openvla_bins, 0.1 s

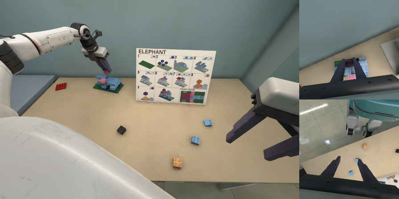R 244 111 266, 0 69 73, -87 -37 34, 70. L -281 -198 722, 10 41 91, 96 21 -20, 30. Base. Head 30 47. Camera 503, 0 -69 -73

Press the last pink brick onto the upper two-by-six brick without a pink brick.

128 128 128 128 128 128 140 128 131 130 128 128 128 0 128 128 128 128 128
